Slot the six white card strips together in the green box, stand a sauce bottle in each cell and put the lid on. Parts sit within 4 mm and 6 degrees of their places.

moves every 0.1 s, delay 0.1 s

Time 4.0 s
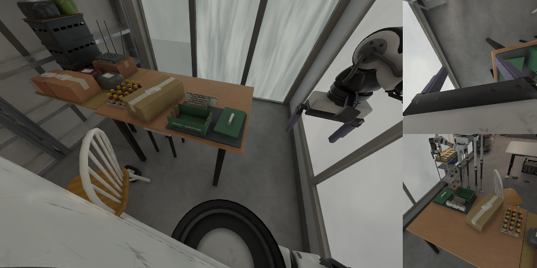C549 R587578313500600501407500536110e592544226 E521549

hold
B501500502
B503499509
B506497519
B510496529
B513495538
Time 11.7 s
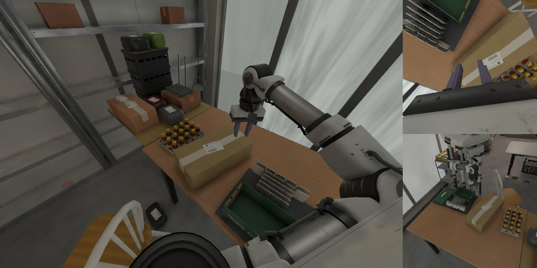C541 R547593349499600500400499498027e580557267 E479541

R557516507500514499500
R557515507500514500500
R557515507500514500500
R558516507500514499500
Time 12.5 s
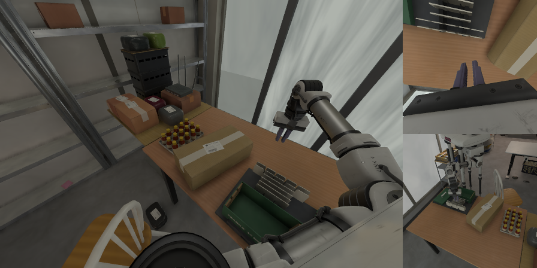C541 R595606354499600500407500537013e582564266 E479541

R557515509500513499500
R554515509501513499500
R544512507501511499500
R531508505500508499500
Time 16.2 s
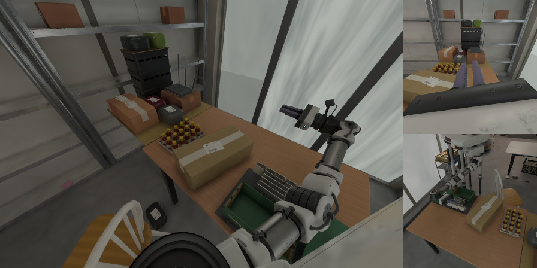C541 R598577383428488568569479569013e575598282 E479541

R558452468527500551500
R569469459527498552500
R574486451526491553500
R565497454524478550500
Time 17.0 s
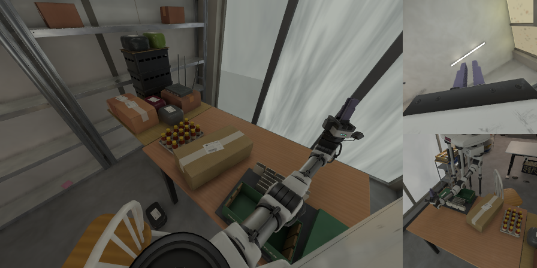C541 R640555355503402518532518593013e566609290 E479541

R508495489518458512500
R508499490520458510500
R509501491521459509500
R509503491522459507500
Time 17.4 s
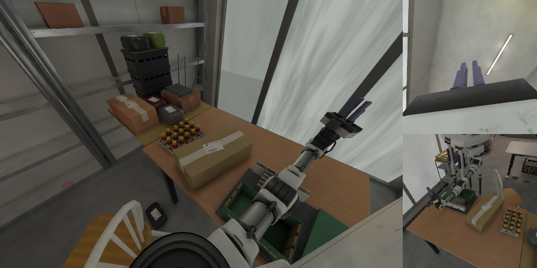C541 R644554350517402497472492596013e564606295 E479541

R509505491524460505500
R508507492526461504500
R508508492527462503500
R508509492530463501500
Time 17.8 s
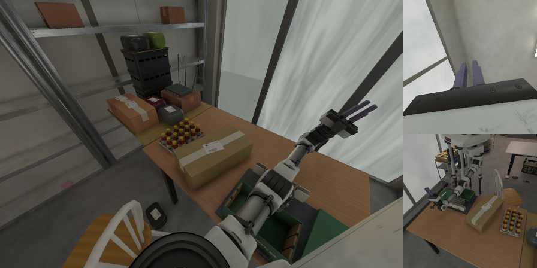C541 R648556347533408478428461558013e561604299 E479541

R509506490536464501500
R510504487543466502500
R512509482549470503500
R516519476553477504500
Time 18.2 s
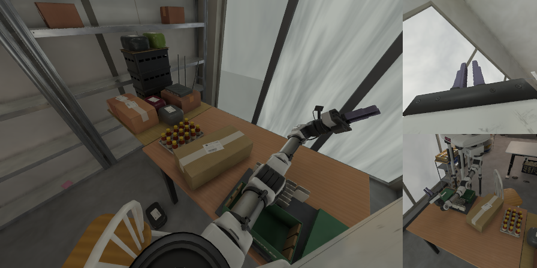C541 R652558342551426457416447491013e557603304 E479541

R519534470554485506500
R518549468553492509500e491486513
R513561472552497510500e490489512
R507564480549502512500
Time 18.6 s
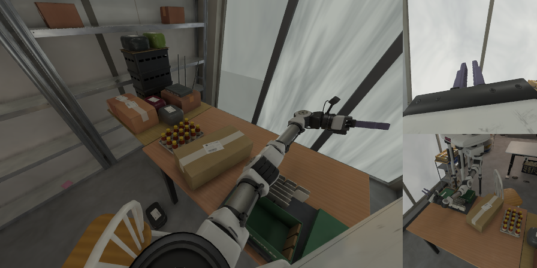C541 R659571331569474432428470438013e552597310 E479541

R501560488543505514500
R496551494535506516500
R492542499529505518500e500481504
R489534503524504519500e501478503
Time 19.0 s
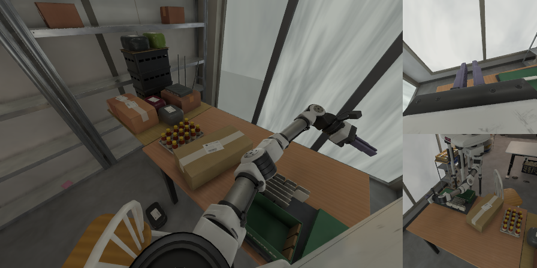C541 R660596325564531430427498432013e551592312 E479541

R486529508522503519500e502476502
R484525513520501519500e501478501
R482522518519500518500e500481500
R480519521518499517500e502482500
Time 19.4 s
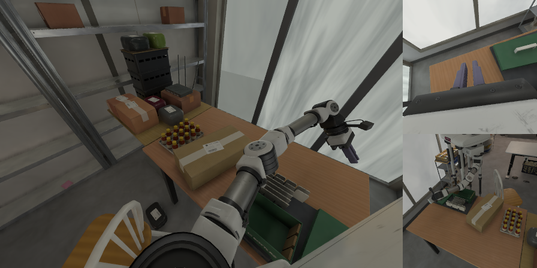C541 R654609328548568444424500435013e551583313 E479541

R480515523517499516500e501482498
R479511524516498515500e501481500
R478509525515498514500
R478505525514498513500
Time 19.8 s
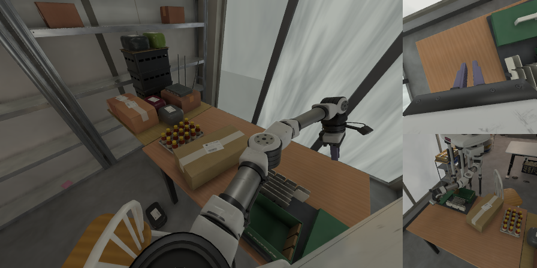C541 R646615337530588464425498433013e551575313 E479541

R478504524513497512500
R480501524512497511500
R481500522511497510500
R483499519509498509500e500488497
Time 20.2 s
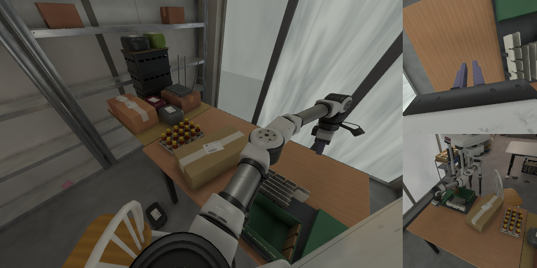C541 R637617348515597482428499430013e550571313 E479541

R484497518508498507500
R486497516507498506500
R489497513506498505500
R492498510505498504500
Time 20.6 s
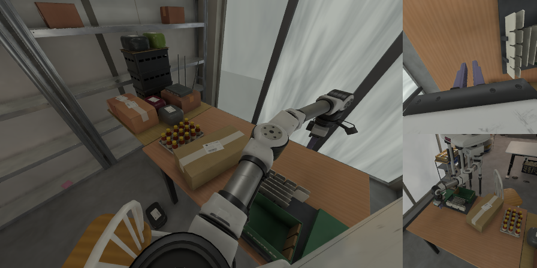C541 R630616355505600494431499428013e550567313 E479541

R494498507504499503500
R495499504
R497499502501500501500
hold
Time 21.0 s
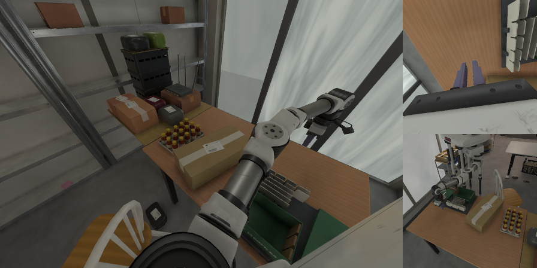C541 R627615358501600500432500427013e549566313 E479541

R501500499
hold
hold
hold
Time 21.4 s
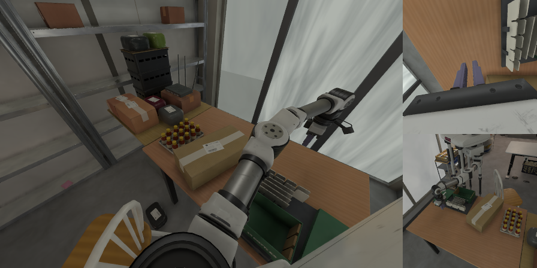C541 R627615358500600500432500427013e549566313 E479541

R492504493
R483508485
R472511476
R465514469
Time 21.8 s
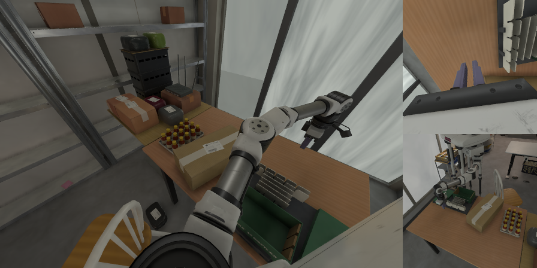C541 R623617354500600501432501427013e542565318 E479541

R461517465
R461520465e451499516
R463524466499500501500
R466529469
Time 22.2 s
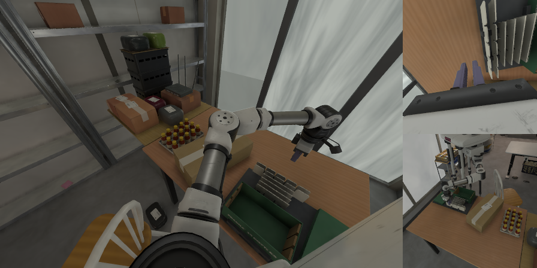C541 R607624341500600501432501427013e520565327 E479541

R476529478
R487525488
R495515496
R499506498
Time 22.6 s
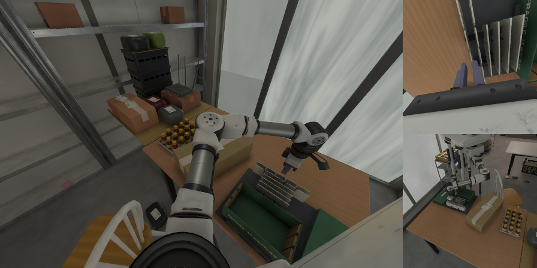C541 R599635333499600501432500427013e510568330 E479541

hold
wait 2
R499508499500499500500
R498517499499498500500
R498524499
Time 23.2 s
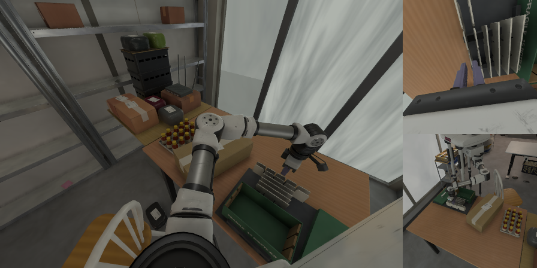C541 R599637333499600500432500427013e509570330 E479541

R499525500500500500487
R500517499
R500507500
hold
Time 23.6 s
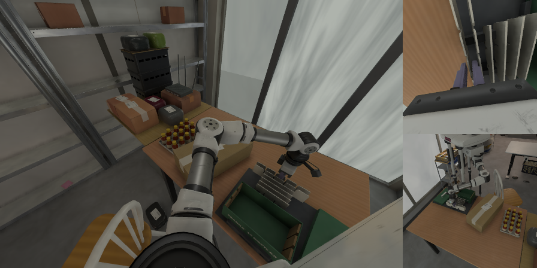C541 R598646332499600500433499426013e509574330 E479541

hold
hold
R500489500
R500477500
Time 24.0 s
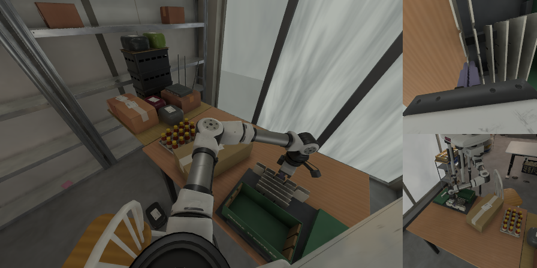C541 R598646332499600500433499426002e509574330 E479541

R500461500
R498454498
R487458486
R475470472
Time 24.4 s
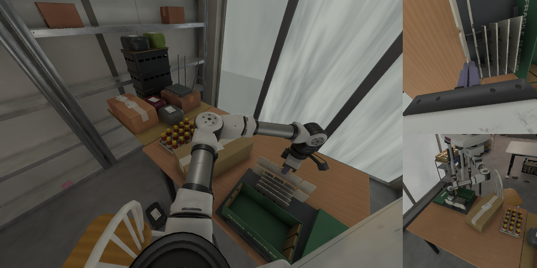C541 R598632332500600500433500426002e508567330 E479541

R466483462
R462493458
R460499456
R460501456
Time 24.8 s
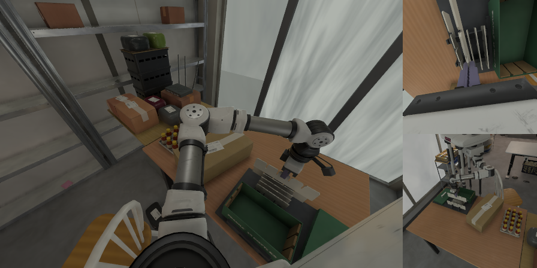C541 R586623318500600500433500426002e497560329 E479541

R460501456
R461501456
R461503456
R463505459
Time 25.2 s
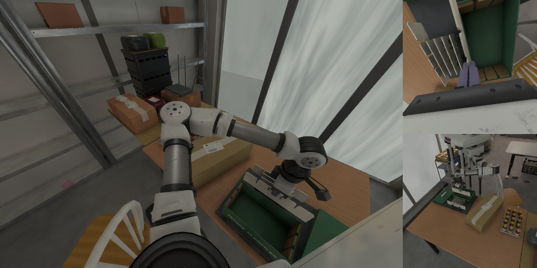C541 R569623301500600500433500426002e484558328 E479541

R472509468
R482512479
R491509490
hold
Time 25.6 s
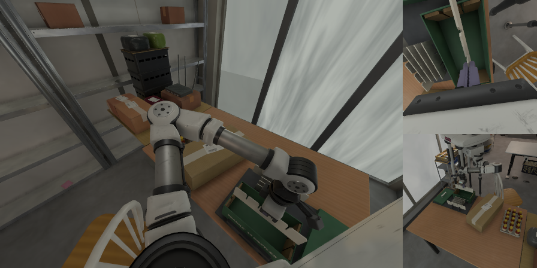C541 R558627287499600500433500426002e478557326 E479541

R500500499
hold
hold
hold
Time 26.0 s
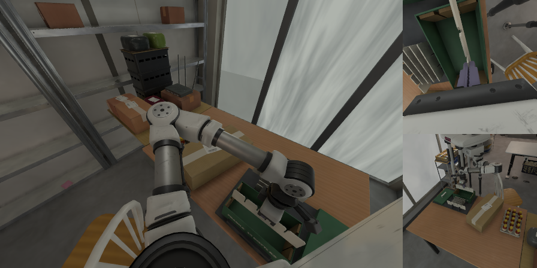C541 R557628286499600500433499426002e477558326 E479541

R499504502e498506501
R499508502
R499511502
R500511500
hold
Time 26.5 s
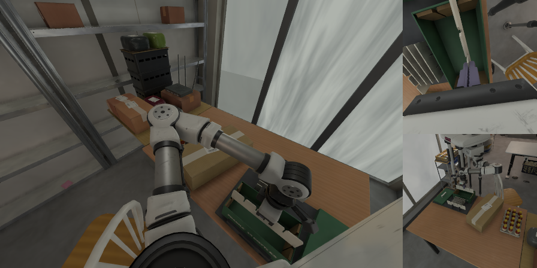C541 R556630287499600500433499426002e477560327 E479541

R500502500
hold
R500500500
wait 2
R500505500
R500510500
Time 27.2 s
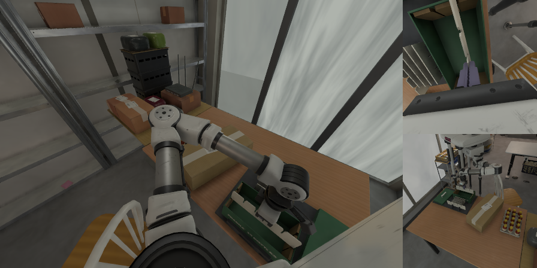C541 R557632287499600500433499426002e477561327 E479541

R500518500
R500524500
R500528500
R501529500
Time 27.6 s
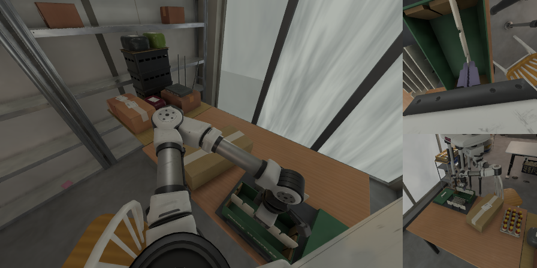C541 R556639287499600500433499426002e478564328 E479541

R500528500
R500525500
R500518500
R500510500
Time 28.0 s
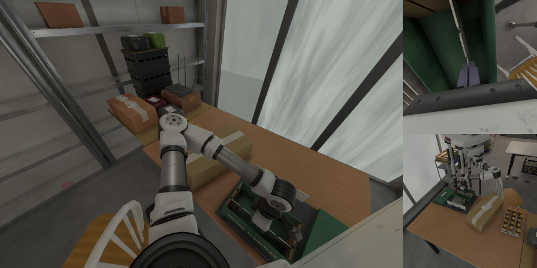C541 R557650287499600500433499426002e481570329 E479541

hold
hold
R500502500500500500512
hold
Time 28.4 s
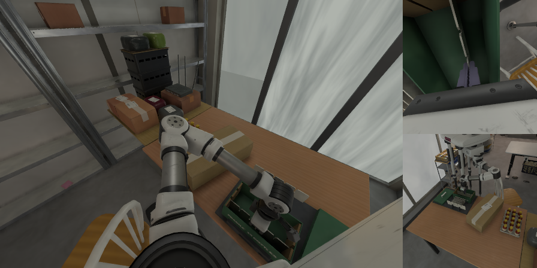C541 R557653287499600500433499426002e481571329 E479541

hold
hold
R500498500
R500491500
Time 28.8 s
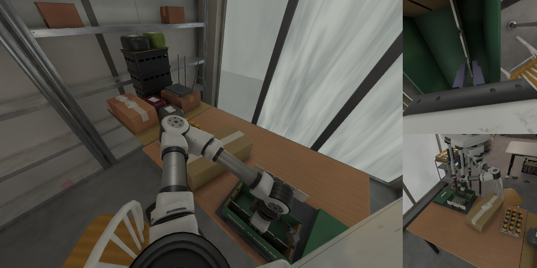C541 R557653287499600500433499426014e481571329 E479541

R500481500
R500469500
R502461502
R511463512
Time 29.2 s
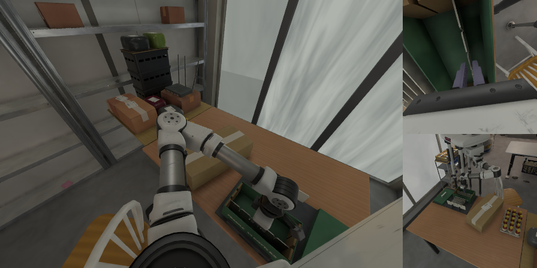C541 R557644287499600500433500426014e480567329 E479541

R521471524
R530483534
R534492538
R536498540
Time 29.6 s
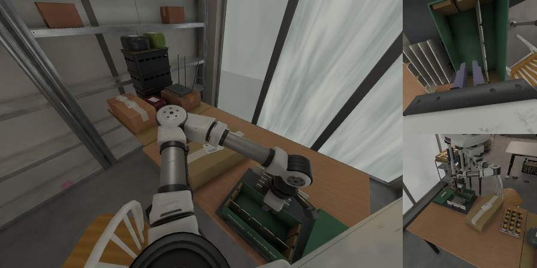C541 R566633297499600500433499426014e482561328 E479541

R536500540
R535500540
R535500540
R535502539500499499500
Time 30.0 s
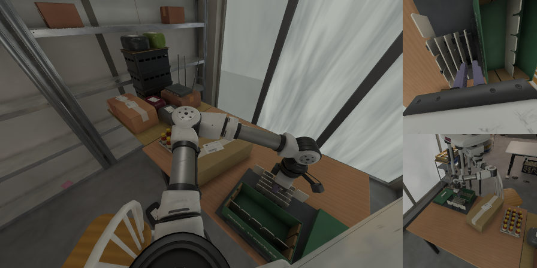C541 R581633314499600499433499426014e492563330 E479541

R533504537
R526507529
R517509519
R508507509
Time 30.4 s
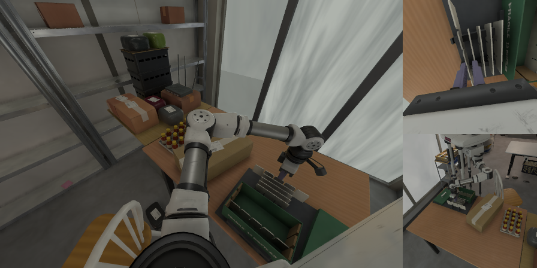C541 R593635327499600499433499425014e502566330 E479541

hold
hold
hold
hold
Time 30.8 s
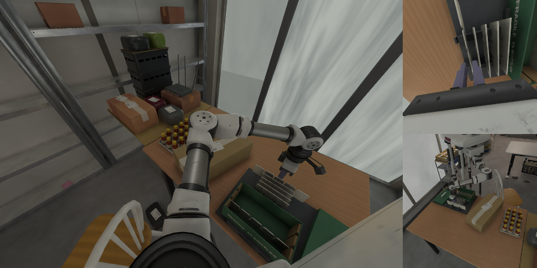C541 R594636329500600499433499425014e504567330 E479541

R501508499
R501517498
R501524498
R500525499500501500486
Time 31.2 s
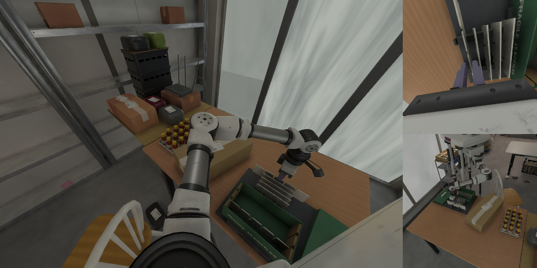C541 R594640328500600500433499425014e505569330 E479541

R500518500
hold
R500501500
hold
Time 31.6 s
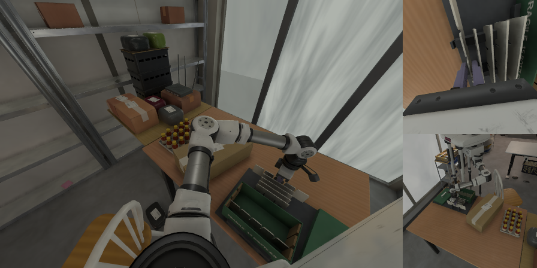C541 R594646328500600500433500426005e505572330 E479541

hold
hold
hold
hold
hold
